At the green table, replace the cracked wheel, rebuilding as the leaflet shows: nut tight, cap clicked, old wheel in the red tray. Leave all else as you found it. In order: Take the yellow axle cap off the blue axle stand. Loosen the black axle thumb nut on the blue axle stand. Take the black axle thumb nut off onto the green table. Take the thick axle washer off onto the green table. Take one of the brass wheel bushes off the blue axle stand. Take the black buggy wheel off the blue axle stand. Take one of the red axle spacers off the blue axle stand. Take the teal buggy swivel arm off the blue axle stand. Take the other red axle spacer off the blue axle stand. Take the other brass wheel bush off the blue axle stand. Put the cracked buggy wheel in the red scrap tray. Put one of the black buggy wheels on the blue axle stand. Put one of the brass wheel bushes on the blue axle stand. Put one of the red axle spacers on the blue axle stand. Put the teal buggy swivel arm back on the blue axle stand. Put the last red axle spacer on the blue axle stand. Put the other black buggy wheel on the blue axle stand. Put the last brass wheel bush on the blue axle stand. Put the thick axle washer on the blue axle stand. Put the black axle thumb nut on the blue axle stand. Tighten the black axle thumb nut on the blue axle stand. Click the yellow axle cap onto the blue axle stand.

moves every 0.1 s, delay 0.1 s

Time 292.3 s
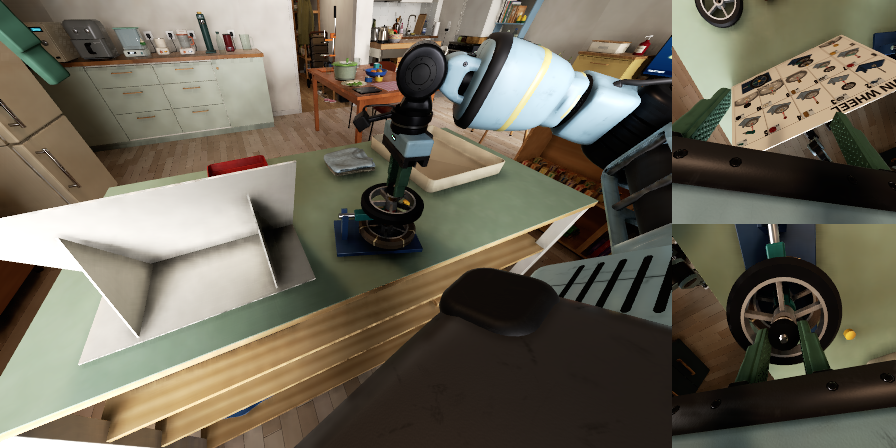C544 R533574351500600500475500597030e603530323 L414514321507596529597500476110e425499239

R500496501500449500500e500503501
R500496500501449501500e499502501
R500496500501448501500e500500500
R500496500501448500500
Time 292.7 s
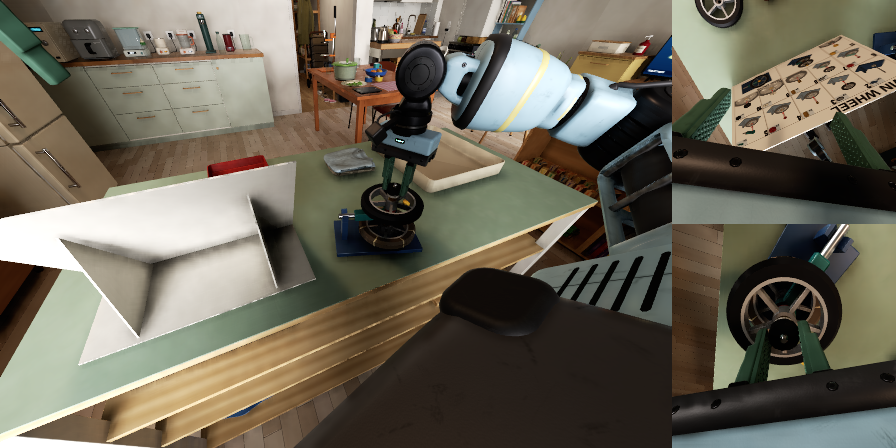C544 R533574351500600500415500553030e603531323 L414514321507596529597500476110e424499239

R500496500501449501500
R500496500500449501500e501502500
R501496500500449501500e499503501
R501496500501449501500e500501500
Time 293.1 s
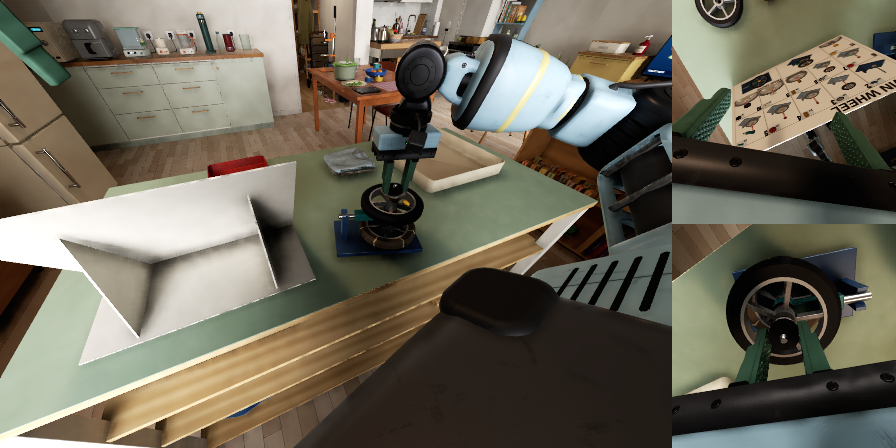C544 R532574351500600500403500477030e603531323 L414514321507596529597500476110e424499239

R501496500501449501500e500501500
R501496500500449501500e500501500
R501496500500450500500e498500501
R501496500500449500500e500499500
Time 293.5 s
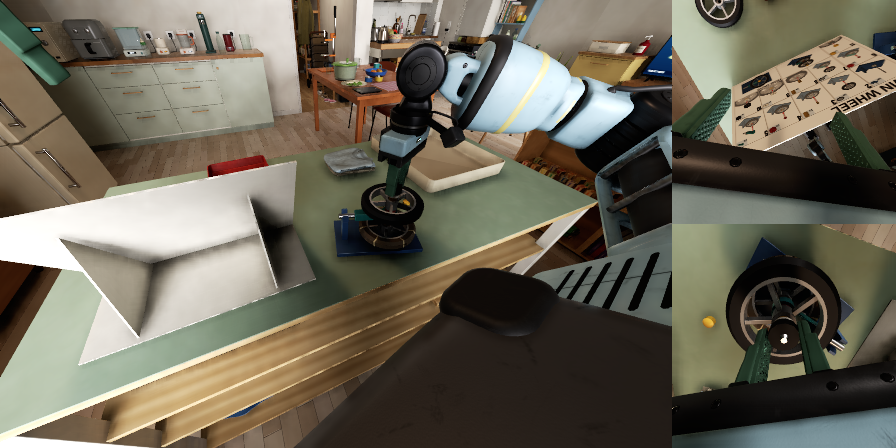C544 R532574351500600500446500416030e603532323 L414514321507596529597500476110e425499239

R501496500500449501500
R501496501501449501500
R501496501501449500500e499502501
R501497501501449500500
